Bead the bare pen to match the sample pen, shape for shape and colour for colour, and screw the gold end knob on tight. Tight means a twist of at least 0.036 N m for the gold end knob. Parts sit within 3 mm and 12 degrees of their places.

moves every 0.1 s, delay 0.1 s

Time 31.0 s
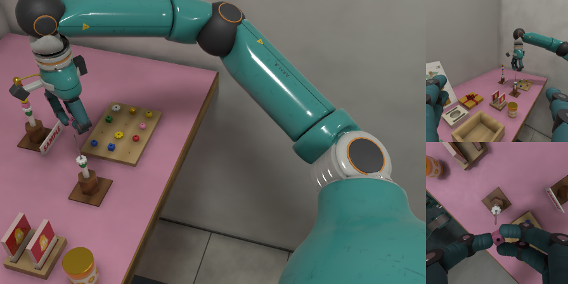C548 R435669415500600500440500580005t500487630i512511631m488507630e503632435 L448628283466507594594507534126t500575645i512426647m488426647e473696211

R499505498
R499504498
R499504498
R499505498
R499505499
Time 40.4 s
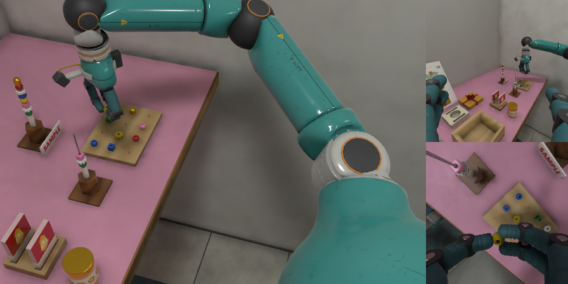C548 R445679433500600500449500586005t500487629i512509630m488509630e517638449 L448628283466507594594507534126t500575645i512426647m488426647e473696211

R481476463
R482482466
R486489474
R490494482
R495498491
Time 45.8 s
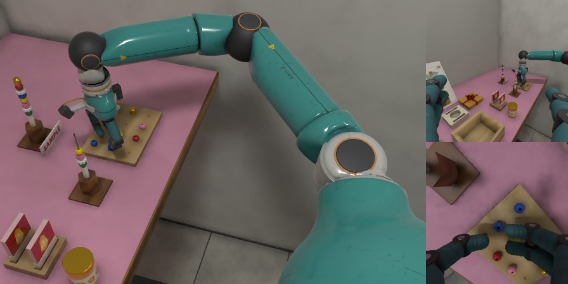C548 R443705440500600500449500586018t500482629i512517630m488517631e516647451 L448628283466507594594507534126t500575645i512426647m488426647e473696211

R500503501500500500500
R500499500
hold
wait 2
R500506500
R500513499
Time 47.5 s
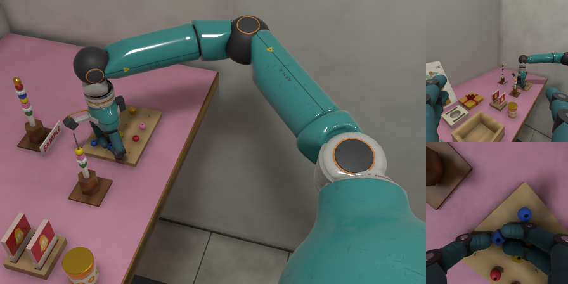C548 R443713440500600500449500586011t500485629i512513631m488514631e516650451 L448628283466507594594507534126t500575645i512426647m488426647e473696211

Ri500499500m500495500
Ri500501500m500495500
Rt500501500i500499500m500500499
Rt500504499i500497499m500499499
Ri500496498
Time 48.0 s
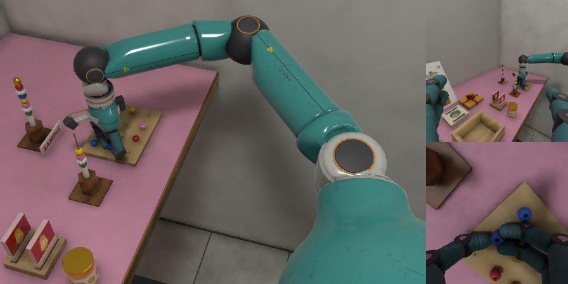C548 R443713440500600500449500586008t500484630i512511631m488507631e516650451 L448628283466507594594507534126t500575645i512426647m488426647e473696211

R500499500t500504498
R500496500i500496499
R500491500t500503499m500499500
R500483500i500496498m500498499
R500475498
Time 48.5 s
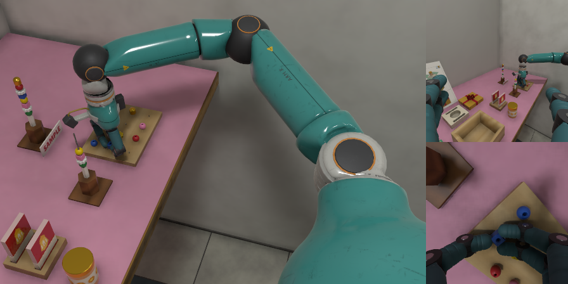C548 R443711440500600500449500586005t500486629i512510631m488507630e516649451 L448628283466507594594507534126t500575645i512426647m488426647e473696211

R498465492
R495458485i500496498
R493455479t500502499m500499500
R493454476
R493455476e486479483
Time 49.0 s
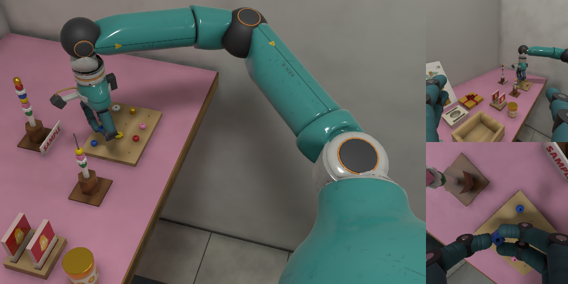C548 R441692434500600500449500586005t500486629i512509631m488506630e514643448 L448628283466507594594507534126t500575645i512426647m488426647e473696211

R492455474
R491462471
R491472471
R492483475
R494492482
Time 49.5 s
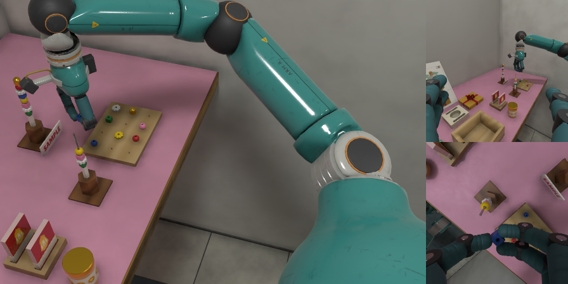C548 R437672421500600500449500586005t500486629i512509631m488506630e505633438 L448628283466507594594507534126t500575645i512426647m488426647e473696211

R497497490
hold
hold
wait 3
R500501501
hold
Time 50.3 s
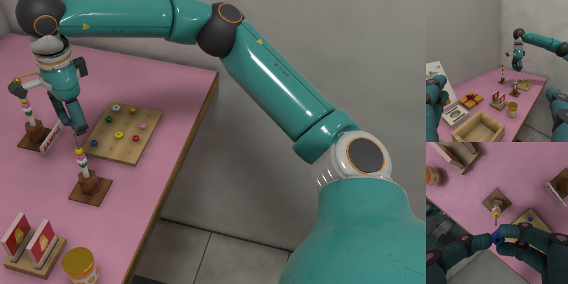C548 R435668414500600500449500586005t500486629i512509631m488506630e503632435 L448628283466507594594507534126t500575645i512426647m488426647e473696211

hold
hold
R499501500
R499503499
R499505498
R499506498
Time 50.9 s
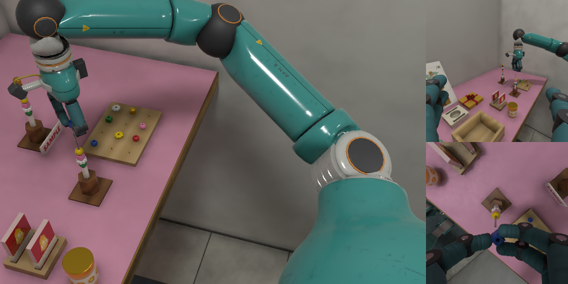C548 R435670414500600500449500586005t500486629i512509631m488506630e503632435 L448628283466507594594507534126t500575645i512426647m488426647e473696211

R499506499
R498505499
R499505499
R499506499
R500506500
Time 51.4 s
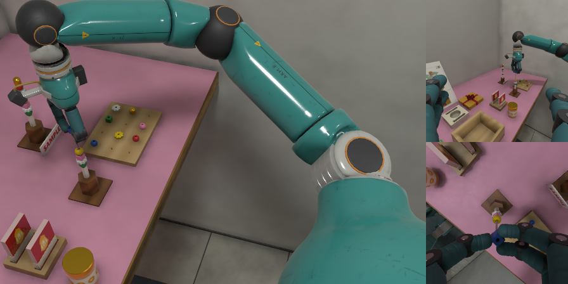C548 R434673414500600500449500586005t500486629i512509631m488506630e502634435 L448628283466507594594507534126t500575645i512426647m488426647e473696211

R500506500
R500504500
hold
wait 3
R500505500
R500511500
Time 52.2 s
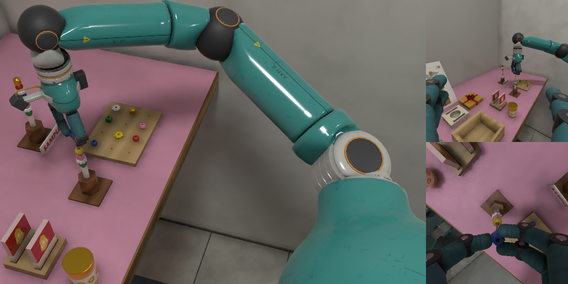C548 R434675414500600500449500586005t500486629i512509631m488506630e502635436 L448628283466507594594507534126t500575645i512426647m488426647e473696211

R500517500
R500519500
R500515500
R500508500t500501500i500497498
R500504500i500499499
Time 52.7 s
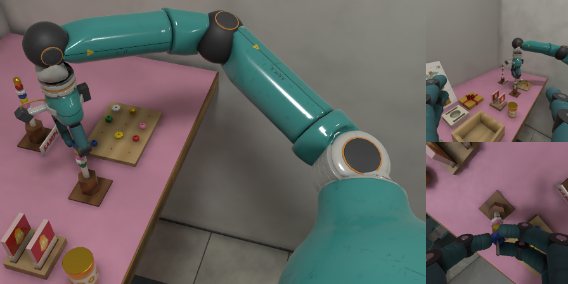C548 R434682414500600500449500586005t500486629i512509631m488506630e503638438 L448628283466507594594507534126t500575645i512426647m488426647e473696211

Rt500499500i500501500m500501500
Rt500498500i500502500m500503500
Rt500497499i500504500m500504500
Rt500496500i500505500m500505500
Rt500497500i500505500m500508501
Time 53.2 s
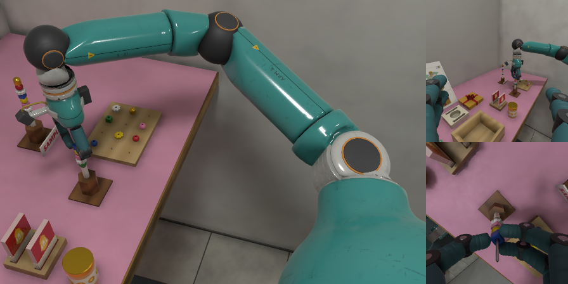C548 R434683414500600500449500586009t500484630i512512631m488508630e503639438 L448628283466507594594507534126t500575645i512426647m488426647e473696211

Rt500499500
Rt500501500
Rm500502500
Ri500500499
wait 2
R503494502t500498500i500502500m500502500
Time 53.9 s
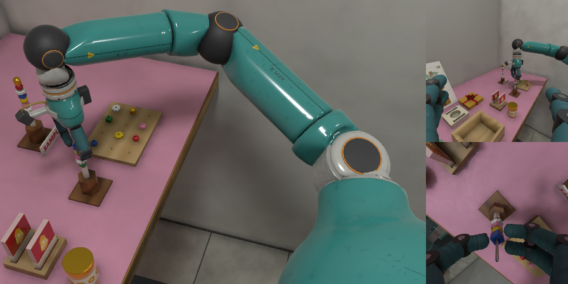C548 R434683414500600500449500586017t500482630i512516630m488516631e503639438 L448628283466507594594507534126t500575645i512426647m488426647e473696211

R508490506
R519492516i500502500e519492513
R526497526e527496520
R519502539e524502519
R508507548
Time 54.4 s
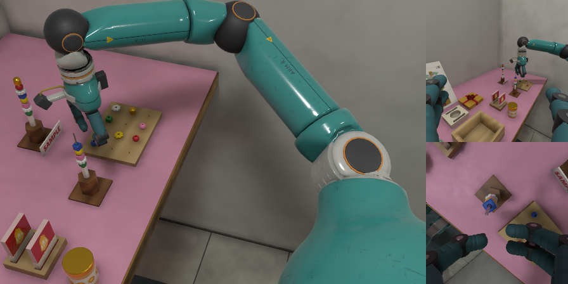C548 R441680420500600500449500586021t500480630i512518630m488518631e510636443 L448628283466507594594507534126t500575645i512426647m488426647e473696211

R501509551
R499511552
R498514551500501500500
R497519550
R498526545500501500500
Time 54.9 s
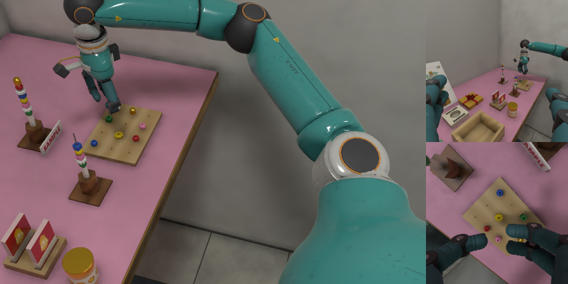C548 R443687450500600499450501586021t500480630i512518630m488518631e516641449 L448628283466507594594507534126t500575645i512426647m488426647e473696211

R498532540
R498535534501501501500
R498534528501502501500
R499527520
R499519513
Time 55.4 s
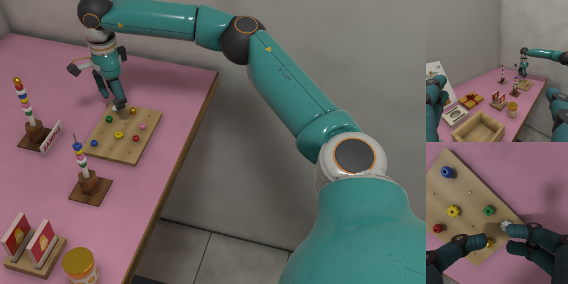C548 R443702468500600500451500587021t500480630i512518630m488518631e515649450 L448628283466507594594507534126t500575645i512426647m488426647e473696211

R500509507500500500500
hold
hold
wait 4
R499499499
hold
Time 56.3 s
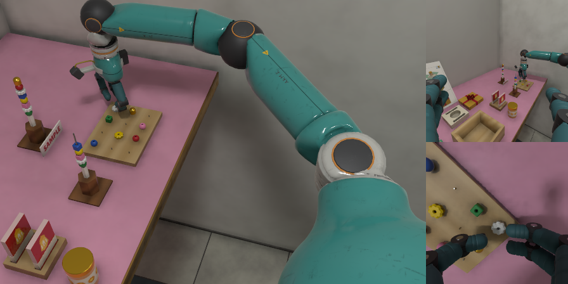C548 R443707472500600500452500587021t500480630i512518630m488518631e514651450 L448628283466507594594507534126t500575645i512426647m488426647e473696211

hold
hold
R500507501
R500513502
R500515501
R500513500
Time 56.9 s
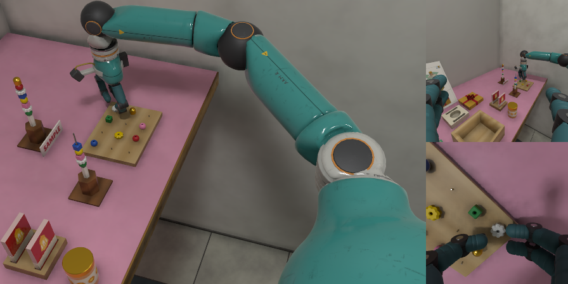C548 R443709472500600500452500587021t500480630i512518630m488518631e514653450 L448628283466507594594507534126t500575645i512426647m488426647e473696211

R500508500e500500500
hold
hold
Rt500505500i500496500m500495500
Rt500506500i500495500
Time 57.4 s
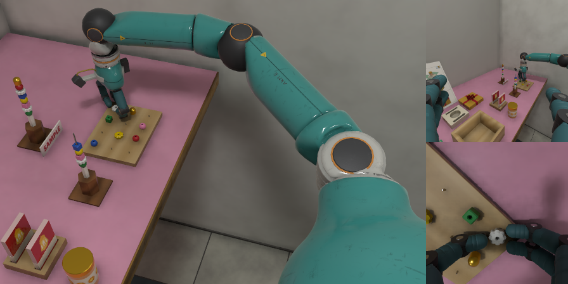C548 R443713472500600500451500587021t500480630i512518630m488518631e514653450 L448628283466507594594507534126t500575645i512426647m488426647e473696211

Ri500495500m500495500
Rt500499500i500495500m500495500
Ri500500499m500494500
Rt500501499i500499499m500499499
Rt500504497i500498498m500500498
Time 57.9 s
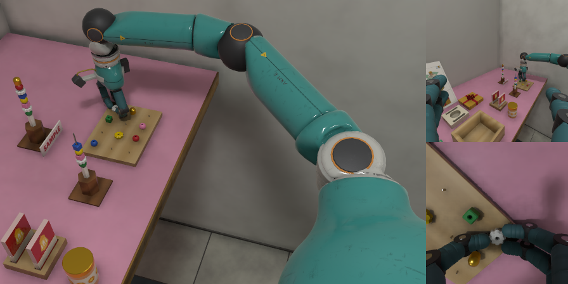C548 R443713472500600500452500587013t500483630i512514631m488512631e514653450 L448628283466507594594507534126t500575645i512426647m488426647e473696211

Rt500504498i500498499
Rt500503499
Rm500499500
hold
R500496500i500497499
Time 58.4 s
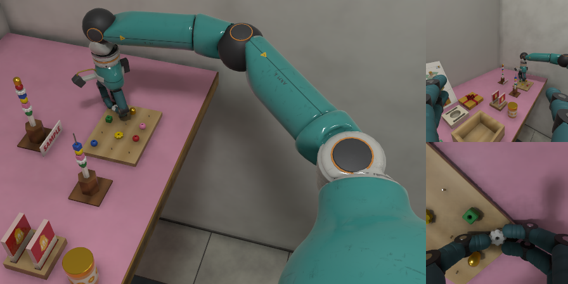C548 R443713472500600500452500587012t500484629i512514630m488512630e514653450 L448628283466507594594507534126t500575645i512426647m488426647e473696211

R500491500
R500483500
R500476497
R498470486
R497467473
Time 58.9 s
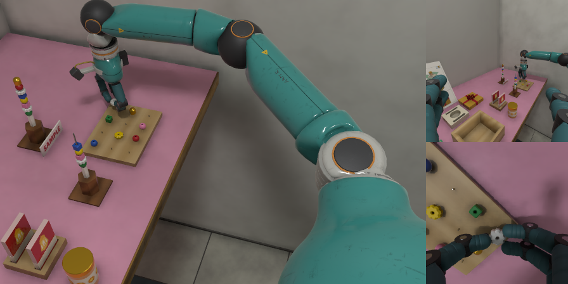C548 R443708472500600500452500587012t500484629i512514631m488512631e514651450 L448628283466507594594507534126t500575645i512426647m488426647e473696211

R497468463
R496469459
R496470457
R496470457
R496470457500500499500e492484488
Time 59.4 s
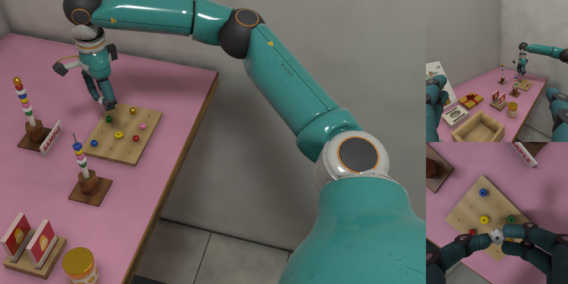C548 R440689452500600500452500588012t500484629i512514631m488512631e513643448 L448628283466507594594507534126t500575645i512426647m488426647e473696211

R495470457e490482485
R495471458501500500500
R496472458
R496476458
R496482462
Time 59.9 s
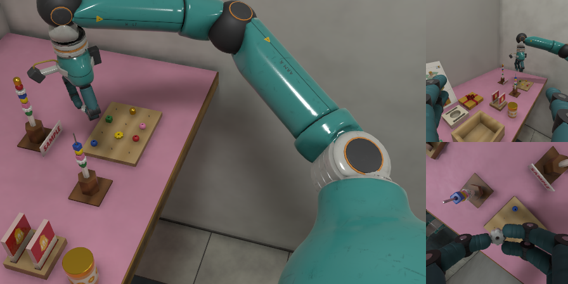C548 R437673429500600501452499588012t500484629i512514631m488512631e508635441 L448628283466507594594507534126t500575645i512426647m488426647e473696211

R497489471
R498494480
R499498490
R499499497
Rt500502500i500496498
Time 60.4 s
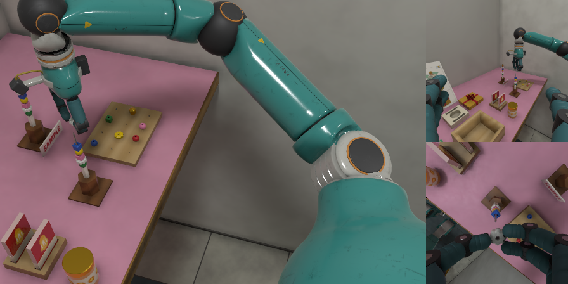C548 R436667415500600501452499588012t500484629i512514631m488512631e504632435 L448628283466507594594507534126t500575645i512426647m488426647e473696211

R500500500
hold
R499502499
R498504499
R498506498
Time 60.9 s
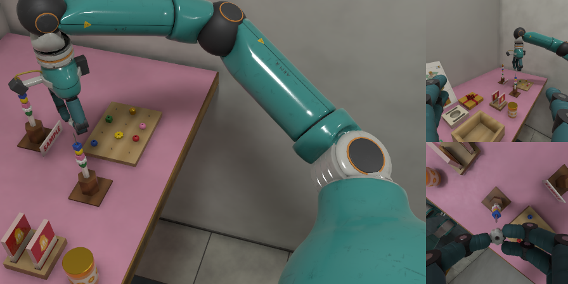C548 R436668415500600500452500588013t500484630i512514631m488512631e503632435 L448628283466507594594507534126t500575645i512426647m488426647e473696211

R498506498
R498505499
R498504499
R498505499
R498505499
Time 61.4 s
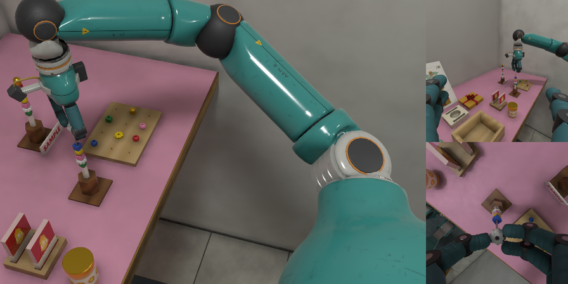C548 R434670414500600500452500588013t500484630i512514631m488512631e502633435 L448628283466507594594507534126t500575645i512426647m488426647e473696211

R499505499
R500505499
R500505500
R500505501
hold
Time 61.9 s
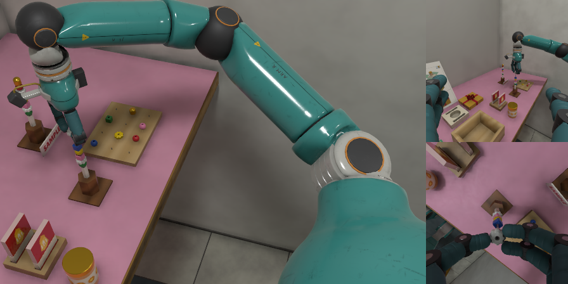C548 R434673413500600500452500588013t500484630i512514631m488512631e502634435 L448628283466507594594507534126t500575645i512426647m488426647e473696211

R500501500
hold
hold
R500504500
R500508500
R500511500
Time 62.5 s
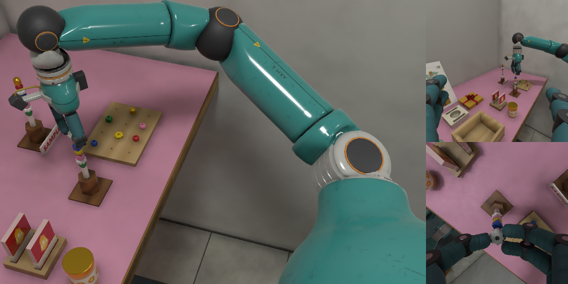C548 R434675413500600500452500588013t500484630i512514631m488512631e502635435 L448628283466507594594507534126t500575645i512426647m488426647e473696211

R500511499
R500509500
R500505500t500502499i500497499m500500501
R500502500t500501499i500499499m500500501
R500501500t500499500i500501500m500501500
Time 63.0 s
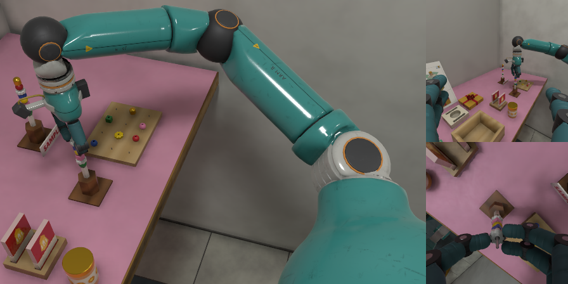C548 R434679413500600500452500588013t500484630i512514631m488513631e502637437 L448628283466507594594507534126t500575645i512426647m488426647e473696211

Rt500497500i500502500m500502499
Rt500496500i500504500m500504499
Rm500505500
hold
hold
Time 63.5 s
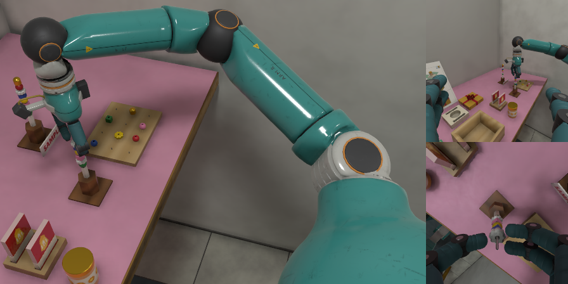C548 R434680413500600500452500588020t500480630i512518631m488516631e503637437 L448628283466507594594507534126t500575645i512426647m488426647e473696211

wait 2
R502495501t500501500i500499500
R506490504
R515493511
R523503518m500499500e524498519
R524516526t500503498i500498499m500498499
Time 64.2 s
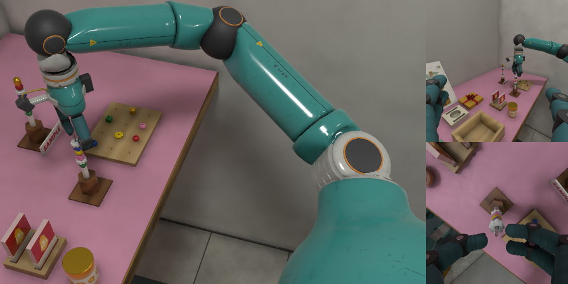C548 R437677415500600500452500588020t500481630i512518631m488518631e505636439 L448628283466507594594507534126t500575645i512426647m488426647e473696211

R520526530t500500499i500499500m500499500
R517532531t500502499i500498499m500498499
R516533532t500500501i500500501m500499500
R516533532
R516533531
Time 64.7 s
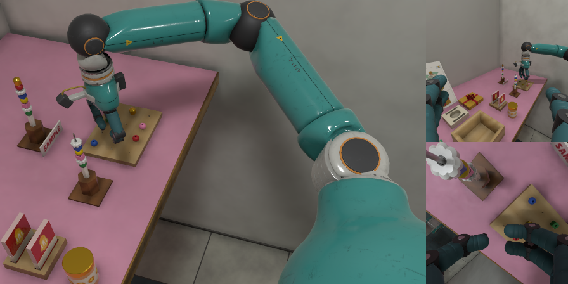C548 R448690431500600500452500588017t500482629i512516630m488516630e519641450 L448628283466507594594507534126t500575645i512426647m488426647e473696211

R514530528m500501500
R512525524i500500499
R509519518
R506513512
R503506506499500500500
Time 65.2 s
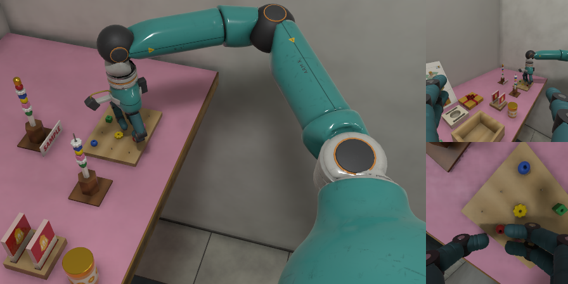C548 R455704444500600500452500588018t500482630i512517631m488517630e529647456 L448628283466507594594507534126t500575645i512426647m488426647e473696211

hold
hold
hold
R499506499
R499513499
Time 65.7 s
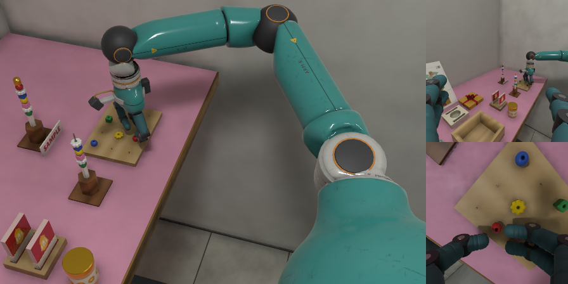C548 R457707446500600500452501588018t500482630i512517630m488517630e530647457 L448628283466507594594507534126t500575645i512426647m488426647e473696211

R500516499e499501500
R501514499
R500508499
hold
hold
